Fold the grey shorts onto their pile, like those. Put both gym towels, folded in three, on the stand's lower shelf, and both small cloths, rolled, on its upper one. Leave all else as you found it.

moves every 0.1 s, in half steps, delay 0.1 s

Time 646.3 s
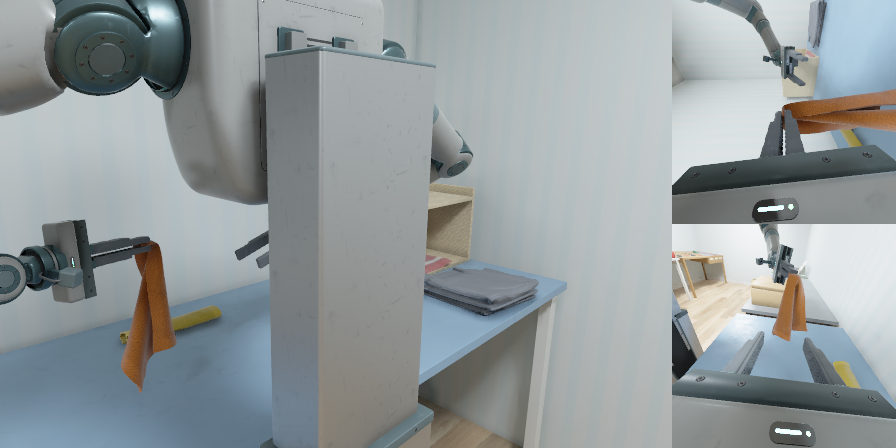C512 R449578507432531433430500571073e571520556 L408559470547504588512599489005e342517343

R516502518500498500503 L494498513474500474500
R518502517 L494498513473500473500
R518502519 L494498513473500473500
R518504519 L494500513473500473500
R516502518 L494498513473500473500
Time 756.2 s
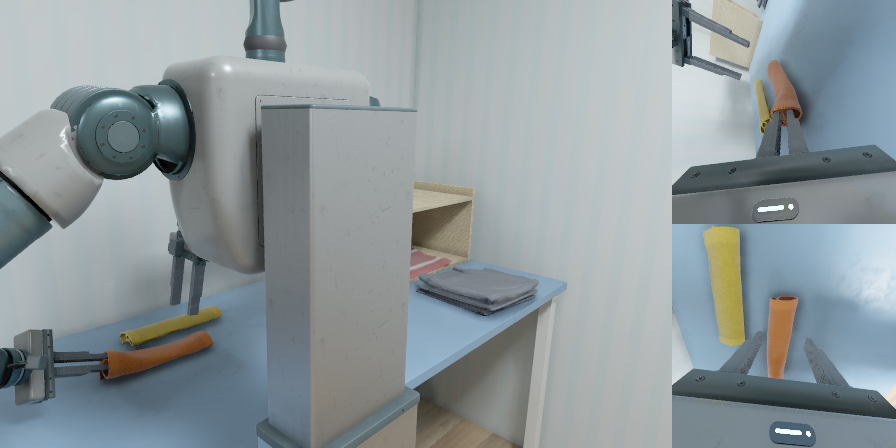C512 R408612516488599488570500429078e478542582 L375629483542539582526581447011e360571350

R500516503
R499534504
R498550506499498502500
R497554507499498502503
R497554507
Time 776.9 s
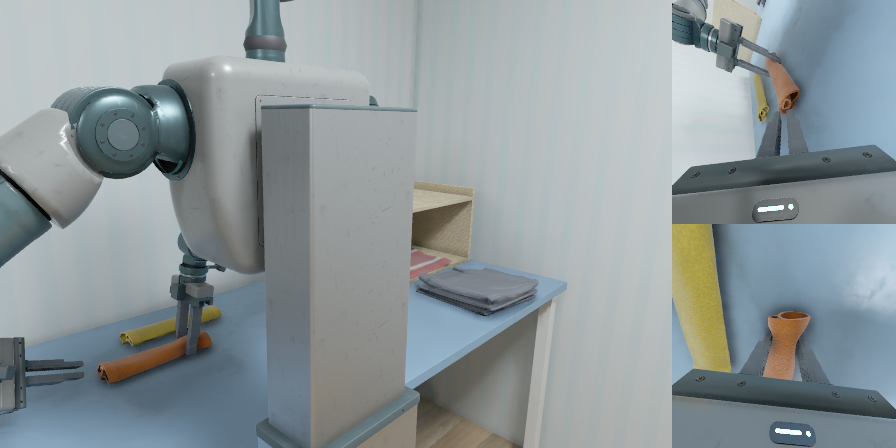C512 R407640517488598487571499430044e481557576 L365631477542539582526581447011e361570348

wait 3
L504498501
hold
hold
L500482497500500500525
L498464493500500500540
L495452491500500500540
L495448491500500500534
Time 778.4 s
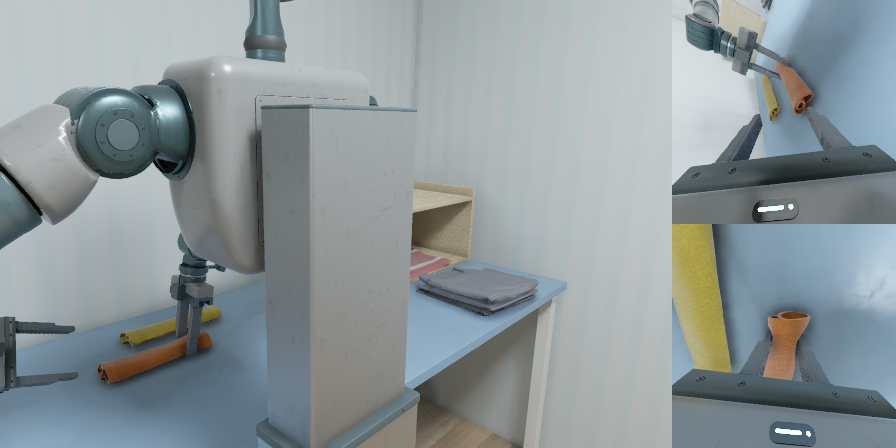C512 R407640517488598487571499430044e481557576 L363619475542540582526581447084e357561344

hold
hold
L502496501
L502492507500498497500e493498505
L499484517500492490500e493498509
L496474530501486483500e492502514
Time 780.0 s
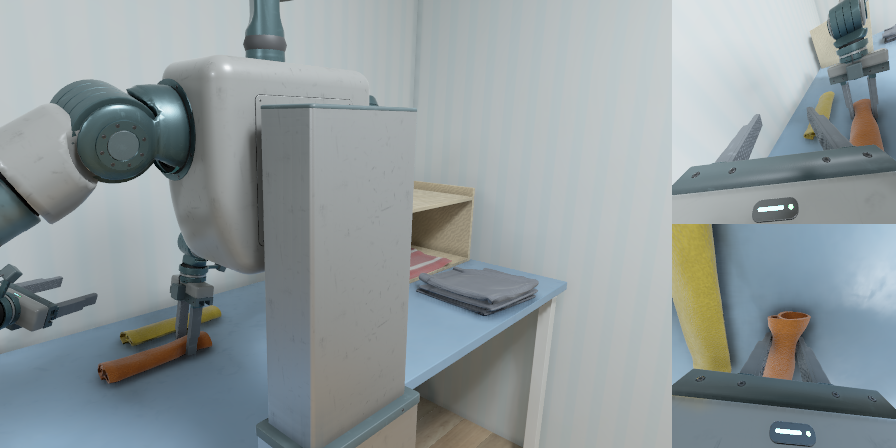C512 R407640517488598487571499430044e481557576 L353594504519514597595524478084e350563356

L467464576484456385500
L475482570480456381500
L486500563474456379500
L500518551468456380500
L514532540463456383500
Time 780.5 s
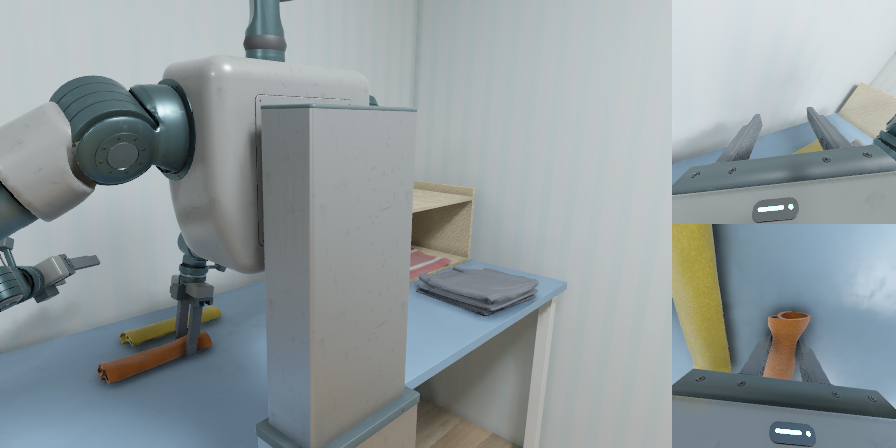C512 R407640517488598487571499430044e481557576 L347589520500520598582444511084e342561368

L530544527457456387500e463474572
L545554511452456390500e461466571
L556560494447456396500e461460571
L566562476442456405500e462456567
L571560457439456416500e465452567
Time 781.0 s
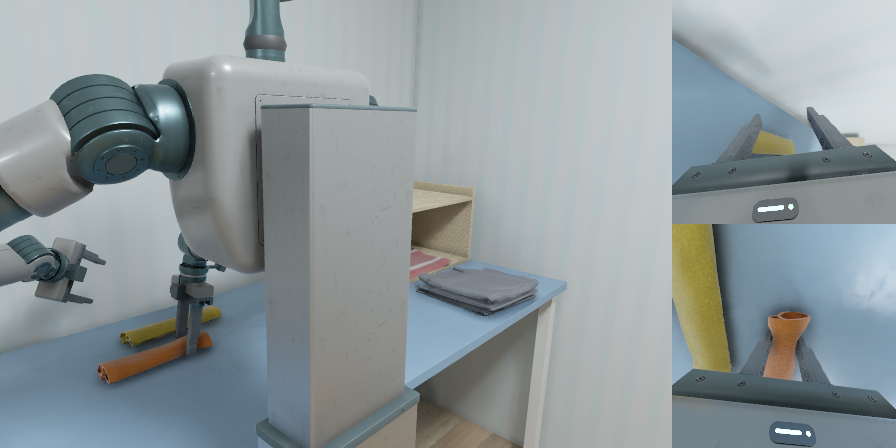C512 R407640517488598487571499430044e481557576 L353599523499552586510415551084e335556382

L575554442436458426500e467450563
L570548428435458438500e470450560
L568540418434460448500e473452556
L563530412437462457500e476454552
L554522410441466465500e479456545
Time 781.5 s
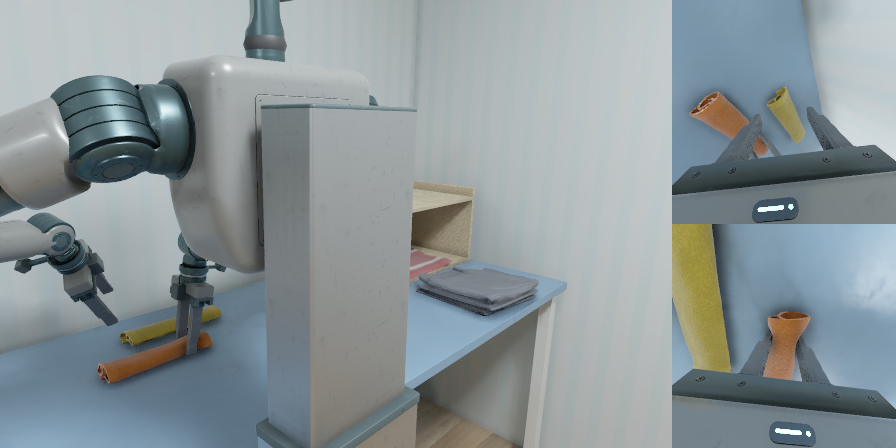C512 R407640517488598487571499430044e481557576 L368610511510582556455453576084e329547394

L547514412444470473500e482458542
L536508419449474480500e486464537
L532502428457478486500e489470532
R501498498 L523498439465482490500e492474527
L517496453474486494500e494480521
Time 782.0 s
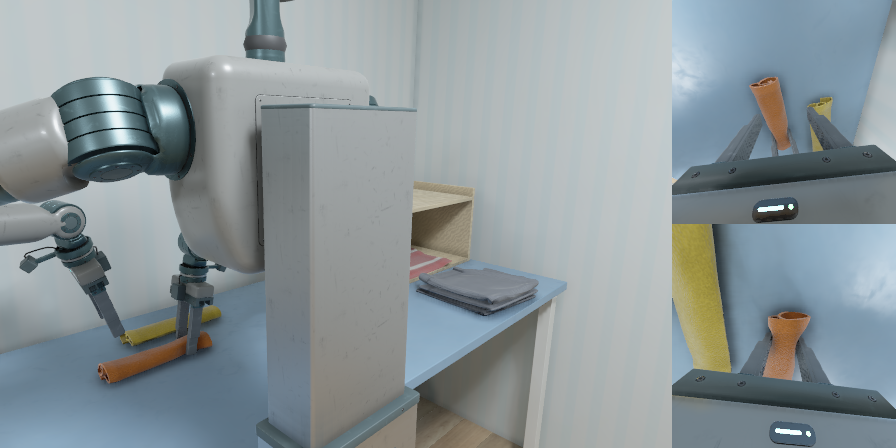C512 R407640517488598487571499430044e481557576 L376613494516595526434491574084e325539401

L511496468483490496500e496486515
L508498481488494498500
hold
hold
hold
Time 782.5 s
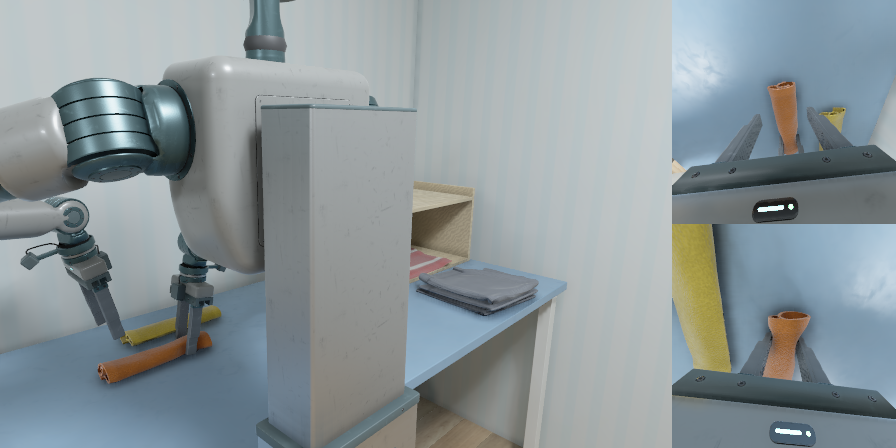C512 R407640517488598487571499430044e481557576 L378613488517597517429500571084e324536404

L509514505
L517530511499500502500
L523542516
L525546520498500503497
L523548519
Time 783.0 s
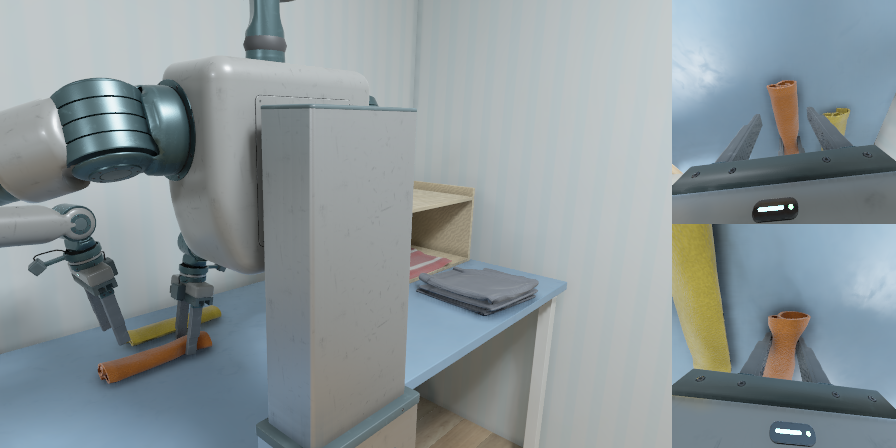C512 R407640517488598487571499430044e481557576 L380618490517597516429500571084e325539407

L522550517498500503500
L519550515
L516552512
L514554508
L508556506
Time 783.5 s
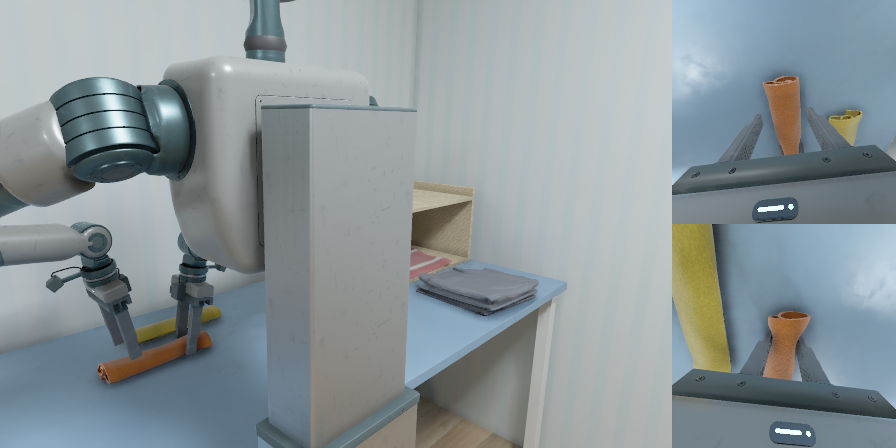C512 R407640517488598487571499430044e481557576 L384628494515598515429501571081e328546413

L507556503
L505552504
L504536501
hold
L501506498
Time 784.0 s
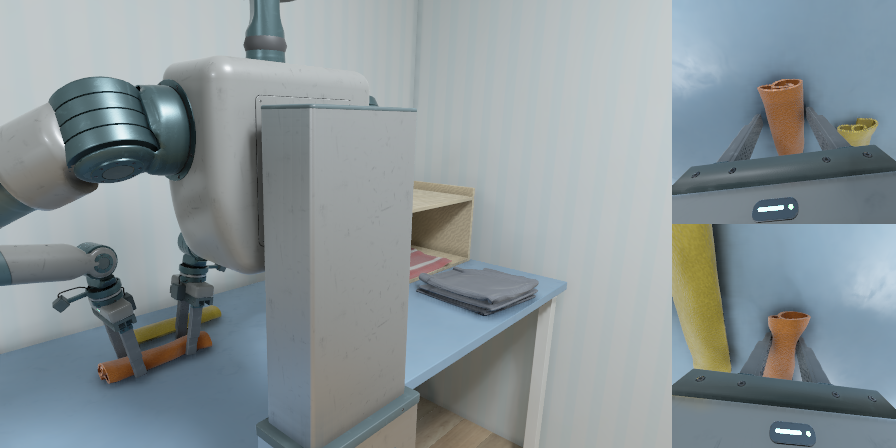C512 R407640517488598487571499430044e481557576 L385639495515598515429501571081e332552414

hold
hold
hold
L503498500500500500494
hold
hold
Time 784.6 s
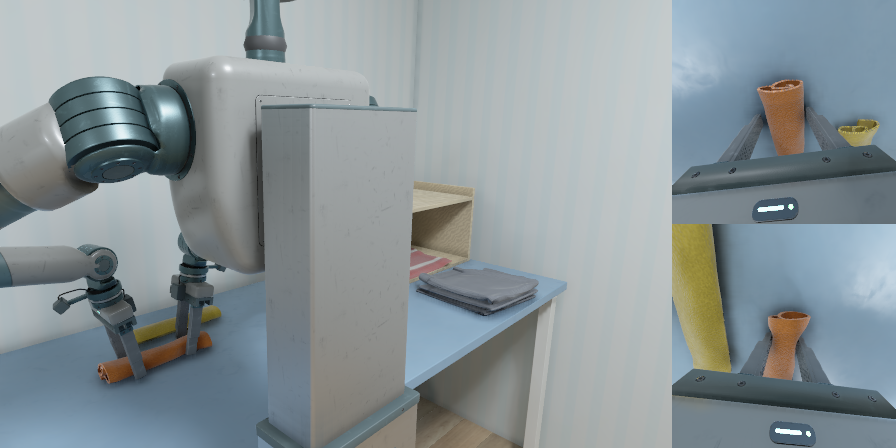C512 R407640517488598487571499430044e481557576 L385639494515598515429500571080e332553414

hold
L501498498499500502494
hold
hold
hold
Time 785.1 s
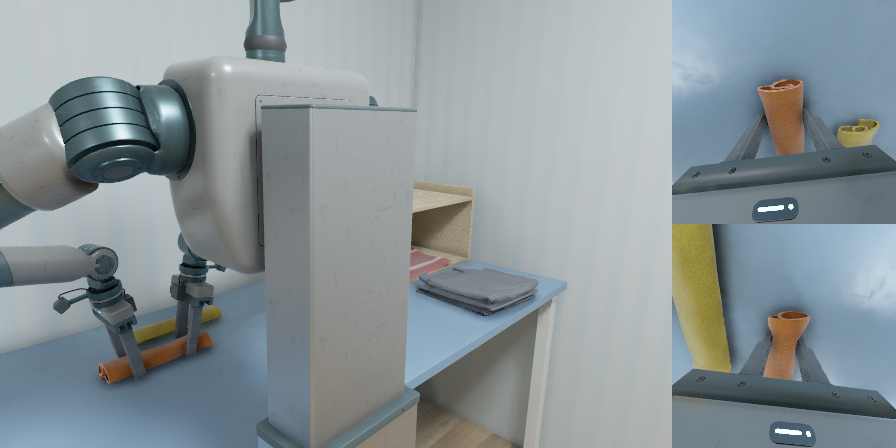C512 R407640517488598487571499430044e481557576 L385639495515598514429500571069e332553414

L501498498500502500494
hold
L501498498500500500497
hold
R503498500502500501497 L503498500502500501495
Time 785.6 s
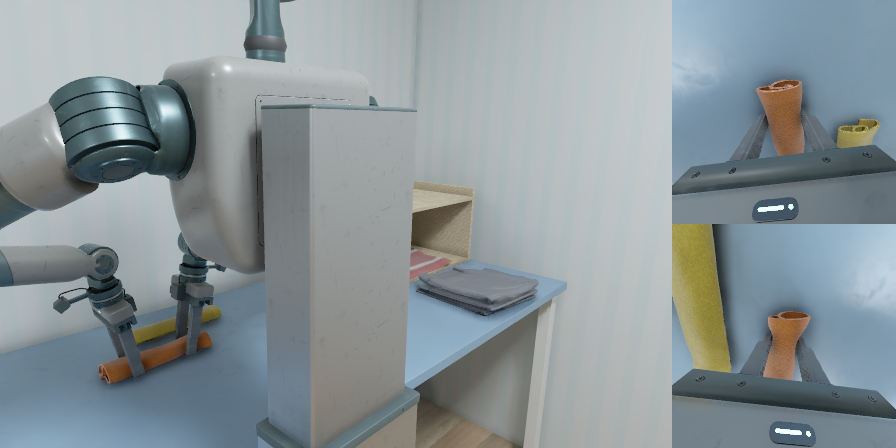C512 R407640517488598487571499430044e481557576 L385639494515598514430500571060e332553414

R503498500502500501508
hold
L501500498500500500500
hold
hold
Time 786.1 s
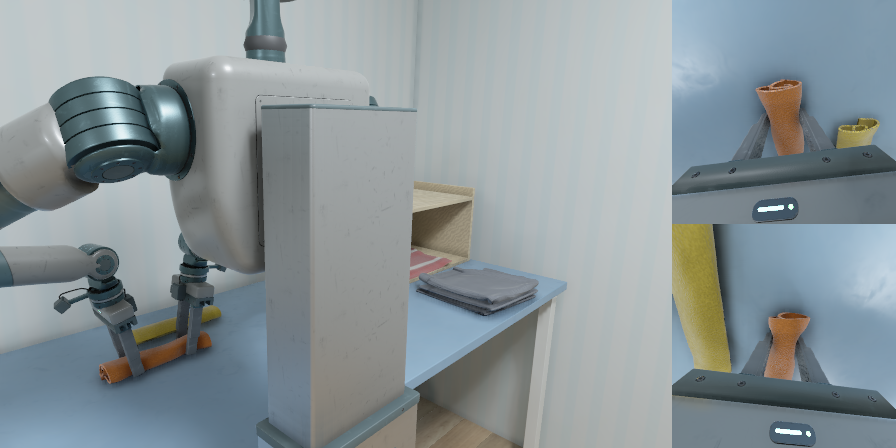C512 R407639517488599488571500430042e482557576 L385639494515598515430500571055e332553414

hold
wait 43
R501498498500500500497 L501498498500500500494
hold
L500498500500500500497
hold
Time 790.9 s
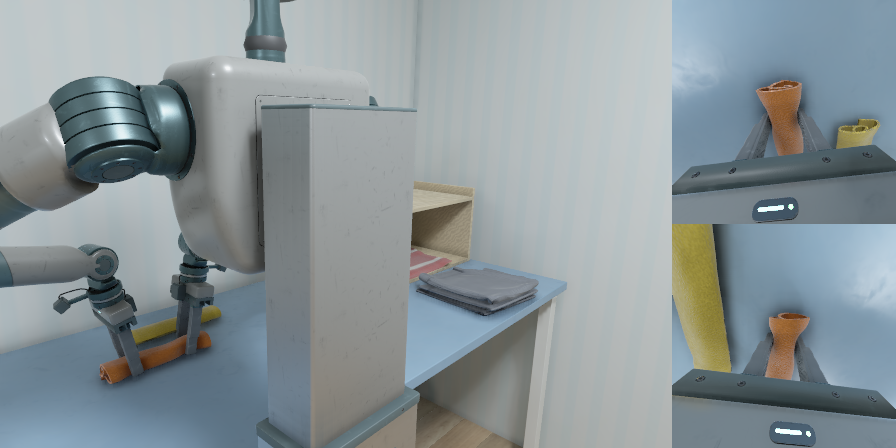C512 R407639517488599488571500430039e481557576 L385639494515598515430500571046e332553414

R500500500499500502497 L503498500500500500495
L503498500
hold
R503498500500500500500
hold
R501498498500500500497 L501498498500500500494
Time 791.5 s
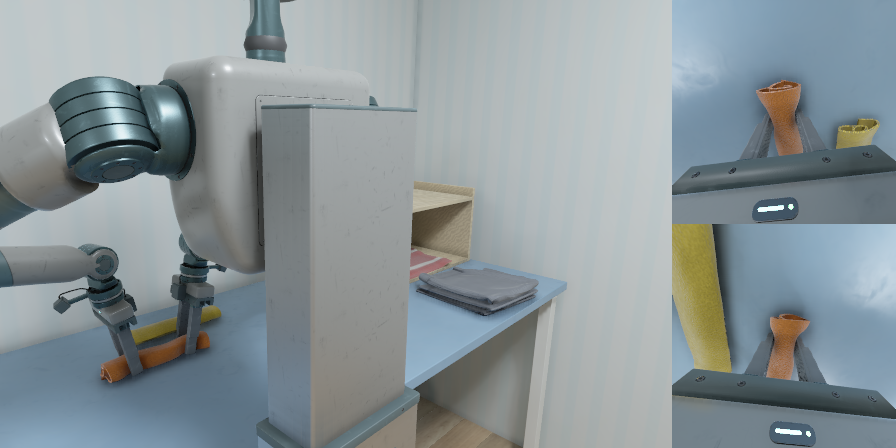C512 R407640518487598487571500430037e482557576 L385639495515598515430500571042e332553414

R501498498500500500496
L501498498500500500497
hold
hold
hold
R501500498500500500503
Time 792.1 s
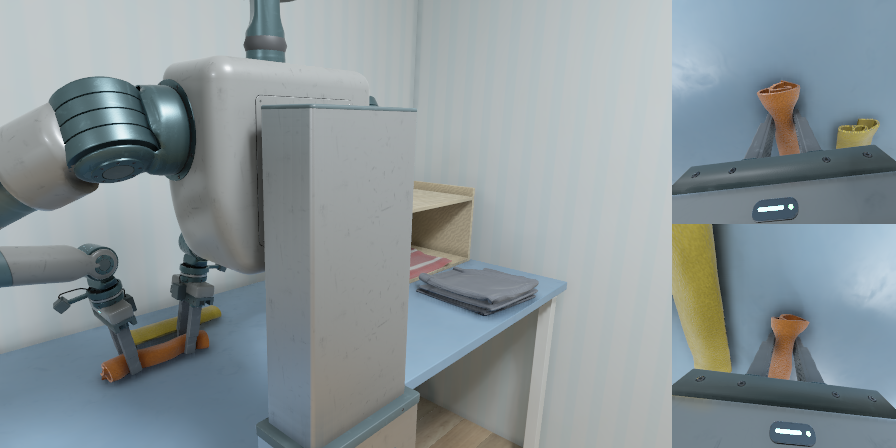C512 R407639517487598487571500430033e482557576 L385639495515598515430500571033e332553414

hold
R503500500500500500497 L501498498500500500503
R503498500
L501498498500500500497
hold
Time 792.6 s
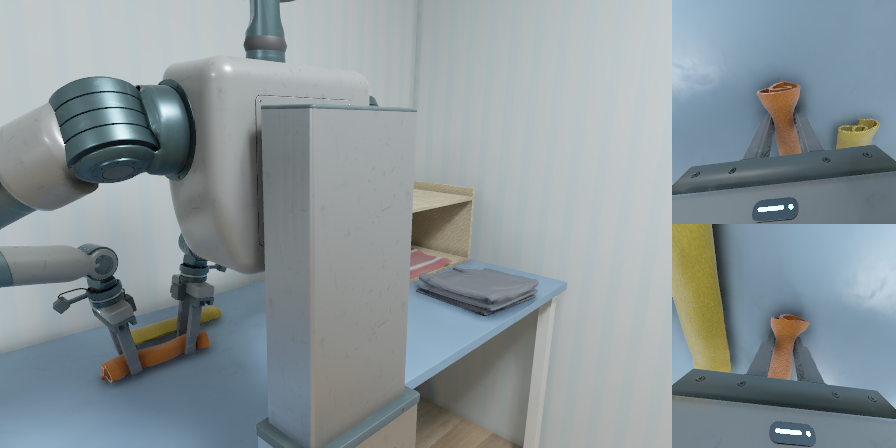C512 R407640517488598487571500430033e482557576 L385639494515598515430500571036e332553414

hold
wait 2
R501490498 L503490500
R501482498 L503482500
R501474498 L503474500
R501470498 L501472498500500500503
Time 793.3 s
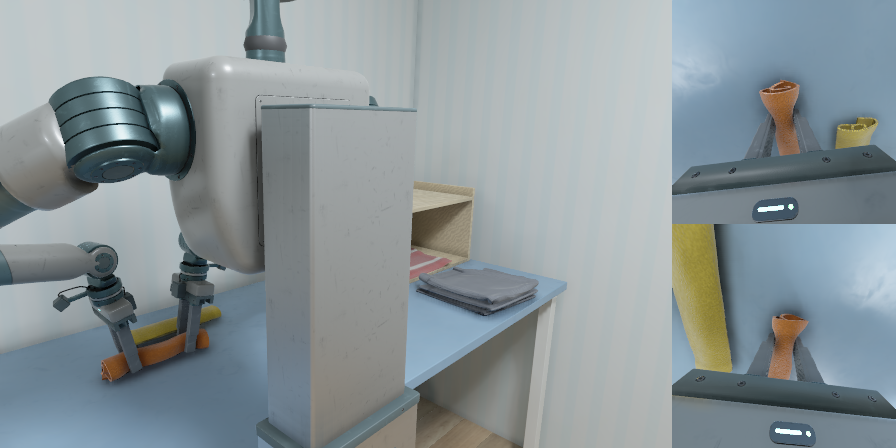C512 R407638517488598487571500430033e482556577 L385638495515598514430500571033e332552414

R500470500 L500470500
R502470501e491478508 L500470500
R503470500 L500470500500500500497
R501470498 L501470498
R501472498 L503470500e492480507
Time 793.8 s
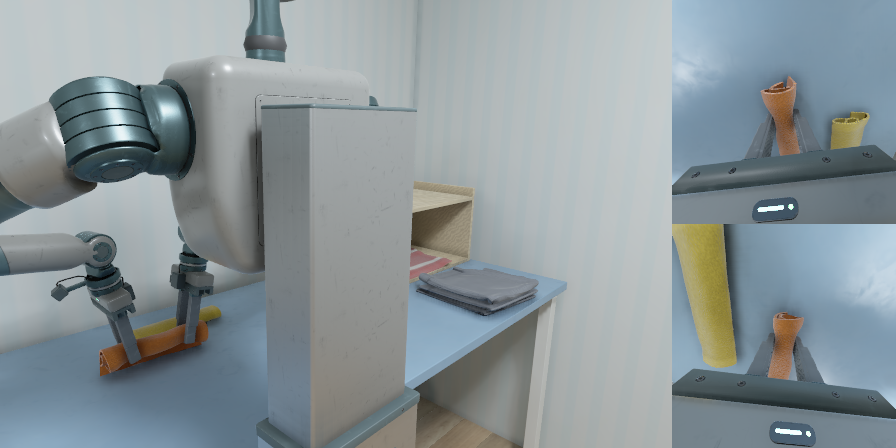C512 R407632517488598487571500430033e481553578 L384632495515598515430500571033e330550414

R501472498 L503470500
R503472500 L503472500
R503472500 L501474498
R503480500 L501480498
R501488498 L501488498
